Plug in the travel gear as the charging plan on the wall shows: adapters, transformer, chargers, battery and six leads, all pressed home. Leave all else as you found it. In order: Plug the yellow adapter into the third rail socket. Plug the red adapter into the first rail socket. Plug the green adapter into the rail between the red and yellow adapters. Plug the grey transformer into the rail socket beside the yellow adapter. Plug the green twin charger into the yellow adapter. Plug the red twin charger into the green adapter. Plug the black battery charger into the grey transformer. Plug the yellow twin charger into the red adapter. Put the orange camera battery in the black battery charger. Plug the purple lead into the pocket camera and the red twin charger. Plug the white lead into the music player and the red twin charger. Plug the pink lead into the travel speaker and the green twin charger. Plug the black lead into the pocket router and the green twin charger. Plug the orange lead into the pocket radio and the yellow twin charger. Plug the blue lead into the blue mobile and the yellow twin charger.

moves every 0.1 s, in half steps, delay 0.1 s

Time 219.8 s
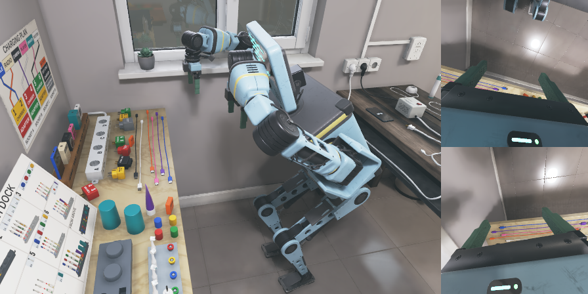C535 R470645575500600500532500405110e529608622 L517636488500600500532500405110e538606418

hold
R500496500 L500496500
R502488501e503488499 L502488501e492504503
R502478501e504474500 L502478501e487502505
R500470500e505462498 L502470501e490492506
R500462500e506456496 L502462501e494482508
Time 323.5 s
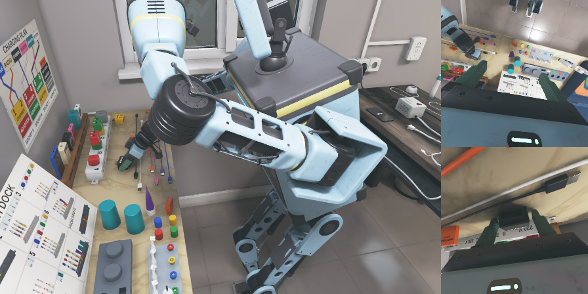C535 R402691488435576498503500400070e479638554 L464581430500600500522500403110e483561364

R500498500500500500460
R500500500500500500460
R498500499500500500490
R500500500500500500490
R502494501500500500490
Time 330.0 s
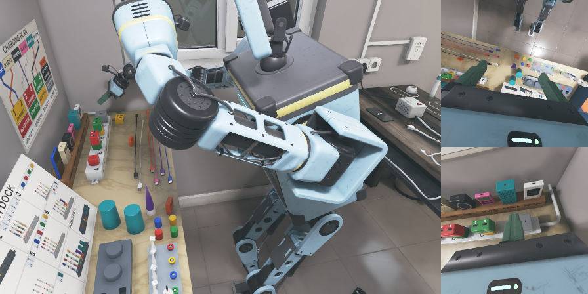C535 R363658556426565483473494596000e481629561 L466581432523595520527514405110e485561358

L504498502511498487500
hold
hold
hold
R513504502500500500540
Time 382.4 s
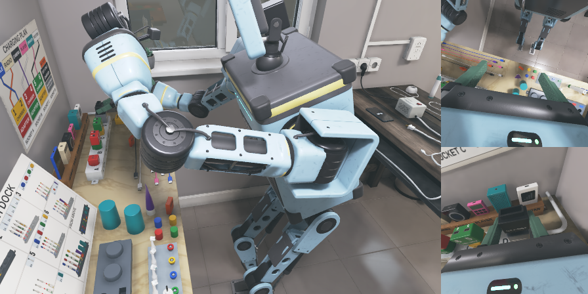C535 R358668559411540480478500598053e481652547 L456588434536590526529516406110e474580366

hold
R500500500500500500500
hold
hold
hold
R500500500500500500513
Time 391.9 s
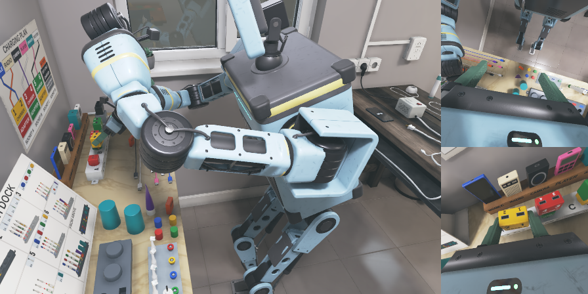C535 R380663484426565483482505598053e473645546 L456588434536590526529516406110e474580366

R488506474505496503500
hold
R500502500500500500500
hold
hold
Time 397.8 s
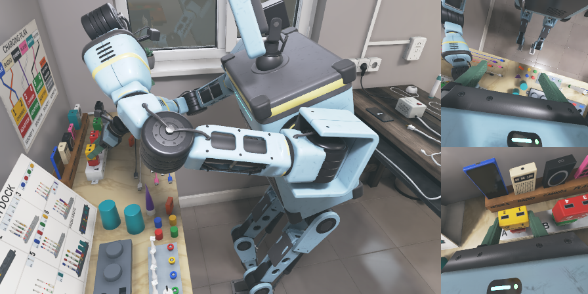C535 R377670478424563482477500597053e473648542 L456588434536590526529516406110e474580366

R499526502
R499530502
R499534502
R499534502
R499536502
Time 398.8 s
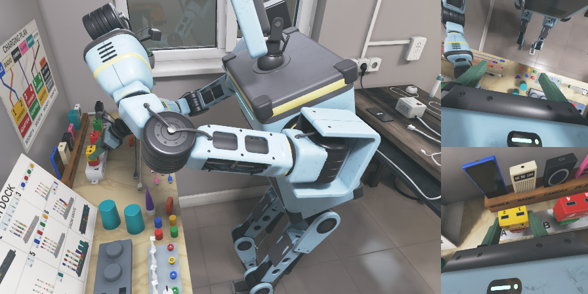C535 R377672478422560482477500597053e475649542 L457588434536590526529516406110e474580366

hold
hold
hold
hold
hold
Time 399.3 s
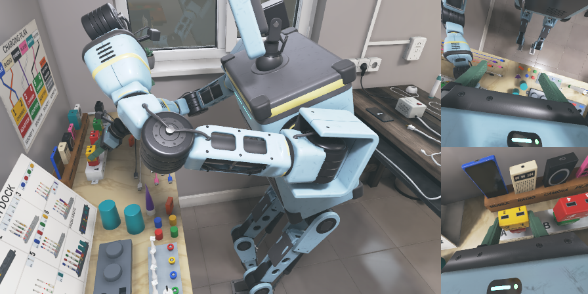C535 R377672478423562482476500597053e474649542 L456588434536590526529516406110e474580366

R498502499500500500500
hold
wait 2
R499502502500500500513
hold
hold
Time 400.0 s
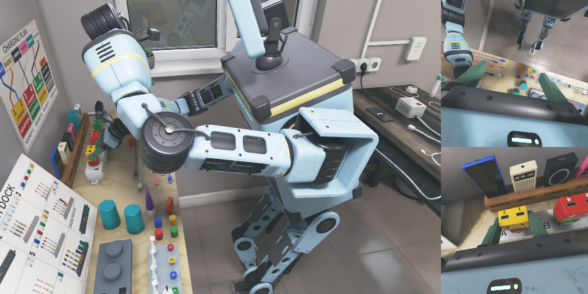C535 R377672478424562482477500597062e474649542 L456588434536590526529516406110e474580366

hold
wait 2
R501498498
R502494501
R507486503
R516476512500502500500
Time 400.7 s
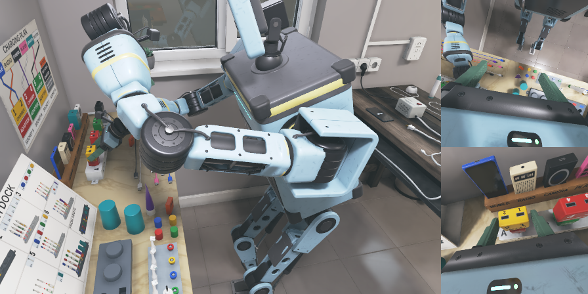C535 R377671479423562482476500597066e474648543 L456588434536590526529516406110e474580366

R525472526501506498500
R536474546500512496500
R544484570501516494500
R551502598502524492500
R559516608500528491486
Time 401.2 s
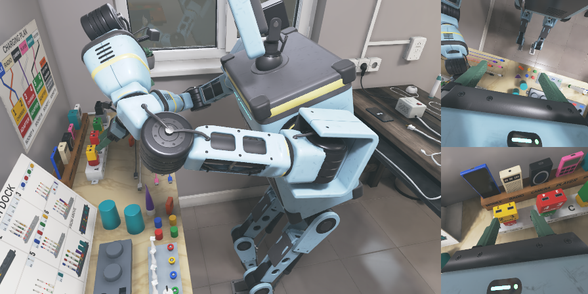C535 R388666494424565491489500599066e481645554 L456588434536590526529516406110e474580366

R562522615500530491500
R561524614500528491500
R551524600502524492500e553456561
R542522583503520495500
R530516557502512496500
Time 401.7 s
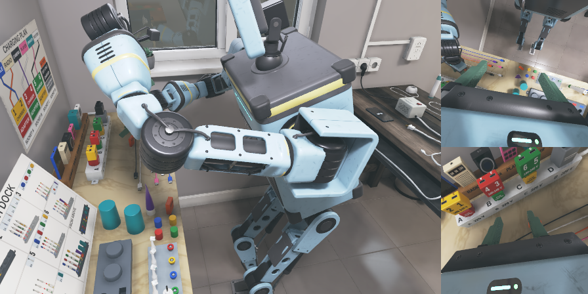C535 R401671520429570508511500599052e496636571 L456588434536590526529516406110e474580366

R519510534501506498500
R507504517
R502502505
hold
hold
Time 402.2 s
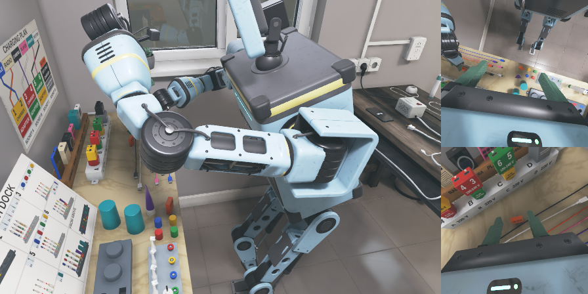C535 R405673526430570511515500599052e499633574 L456588434536590526529516406110e474580366

R498510499
R494522499
R489534499
R487542498
R488544501
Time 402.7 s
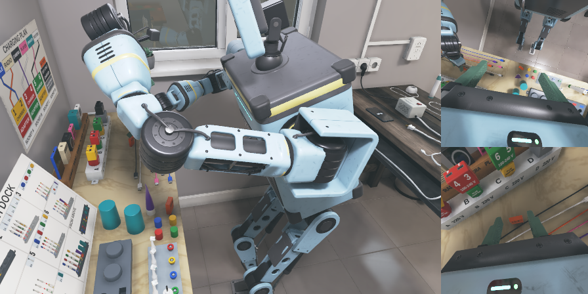C535 R403679526430570511515500599052e499637572 L456588434536590526529516406110e474580366

R491538500
R495528502
R497524501
R497518501
R498510499498500499500
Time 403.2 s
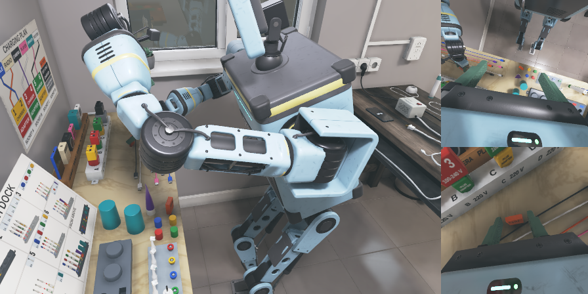C535 R401687526430570511515500599052e500641569 L456588434536590526529516406110e474580366

hold
R500502500
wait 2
R500500500500500500460
R500500500500500500460
R500500500500500500460
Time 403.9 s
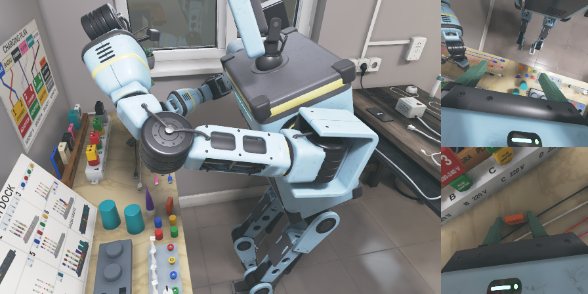C535 R401688526430571510515500599036e500641569 L456588434536590526529516406110e474580366

R500500500500500500490
R500498500500500500490
R502490501500500500490
R504480500
R510464498
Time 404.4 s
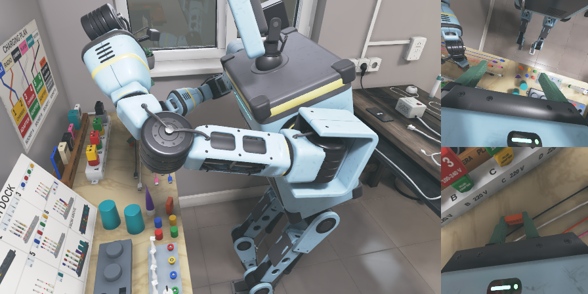C535 R401686526430571510515500599033e500640570 L456588434536590526529516406110e474580366

R512448499
R502432505501496498500e492454525
R489424513501492498500
R469422527500488500500
R451424536500484500500
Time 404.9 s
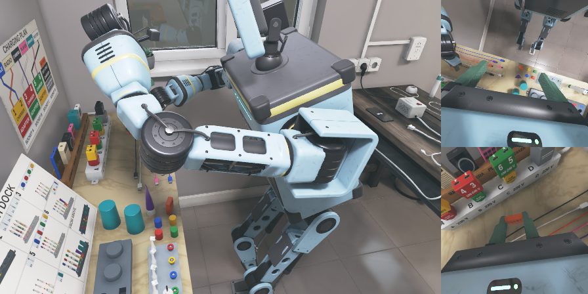C535 R400668529430571507510500600033e498629575 L456588434536590526529516406110e474580366

R435430547500480500500
R427436554498480499500
R421444557498480499500
R419452558500480500500
R415462561501480503500
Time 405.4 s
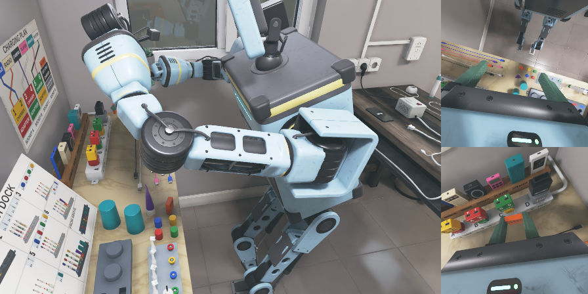C535 R380651544431572494491500600033e490622574 L456588434536590526529516406110e474580366

R416472564501482503500
R423484558499484502500
R434494548501488503500
R452502535502492501500
R470506521 L500500500
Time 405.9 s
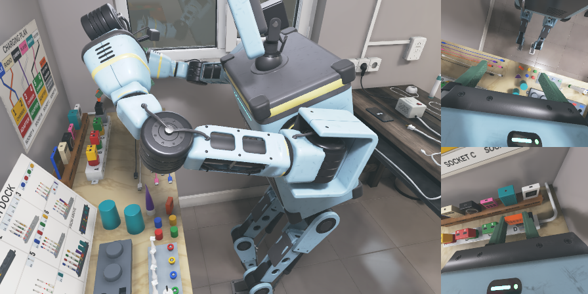C535 R361647558431571484478500598033e475623564 L456588434536590526529516406110e474580366

R486506511
hold
hold
hold
R500504500
R499508502
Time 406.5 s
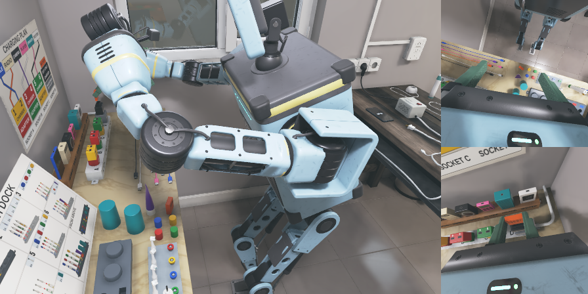C535 R359648559431571485478500598033e473623562 L456588434536590526529516406110e474580366

R501510503501502503500
R501510503
R503510504
R501510503500502500500
R501512503
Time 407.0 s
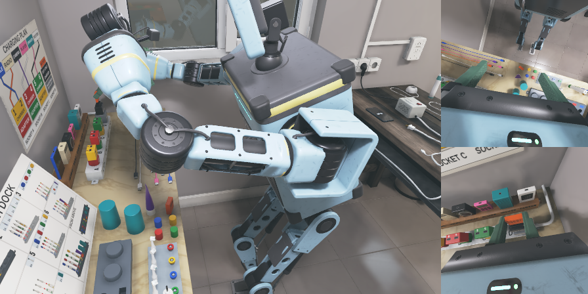C535 R359651560430570486479499598033e474624562 L456588434536590526529516406110e474580366

R500512500
R501512498
R500512500
R500512500
R500514500
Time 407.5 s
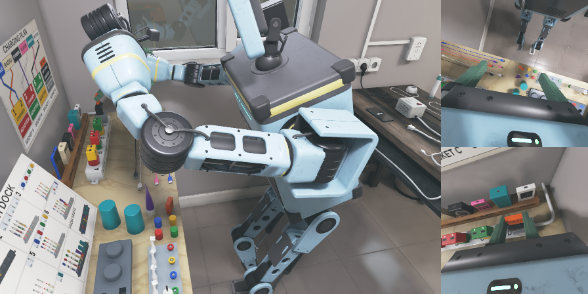C535 R359653560430570486480499598033e474625562 L456588434536590526529516406110e474580366

R500518500
R500522500
R500524500
R500528500
R500530500
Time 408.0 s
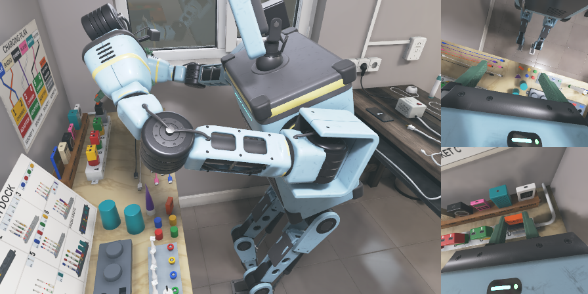C535 R359655560429569486480499598033e475626562 L456588434536590526529516406110e474580366

R502528501
R501532503
R499534502
R497504501502500496500
hold
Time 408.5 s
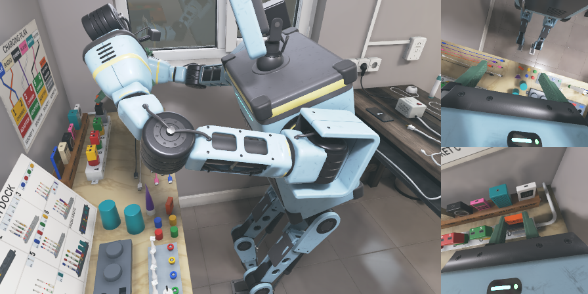C535 R359655560428568486480499598033e475626562 L457588434536590527529516406110e474580366

hold
hold
hold
hold
R499506502502500496513
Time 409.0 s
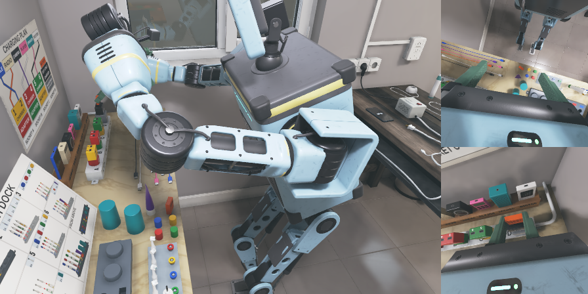C535 R359655560429569486480499598033e475626562 L456588434536590526529516406110e474580366

hold
hold
hold
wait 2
R502498501
R504492500
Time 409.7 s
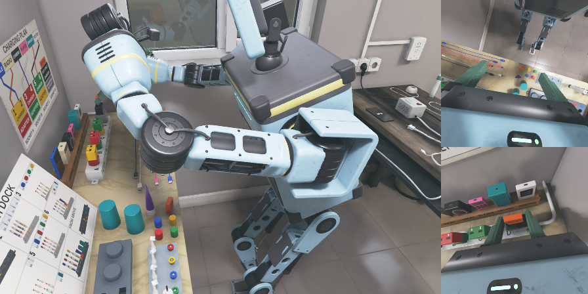C535 R359656560430570486480499598046e474626562 L456588434536590526529516406110e474580366

R509484500502498501500
R516476499507494499500
R525472494518488500500
R533474487533480500500
R542482478550468498500
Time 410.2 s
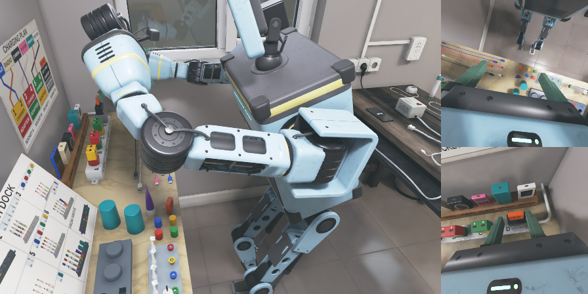C535 R366649558431572492468480593046e479623567 L456588434536590526529516406110e474580366

R547492472566456496500
R551500467576448494500
R552504465579446492500
R553504463579446487500
R553504463578444480500
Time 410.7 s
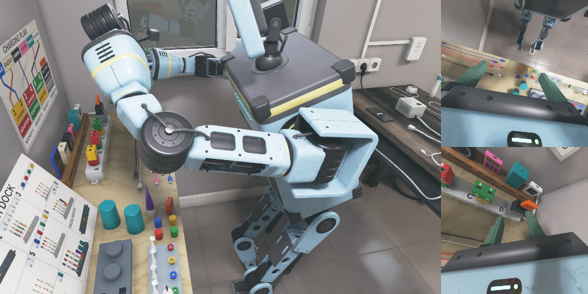C535 R378649550435575512435437542046e485617573 L456588434536590526529516406110e474580366

R552504465577444475500
R552504465576444472500
R555506464574444467500
R555506464573444464500
R554504462569448462500
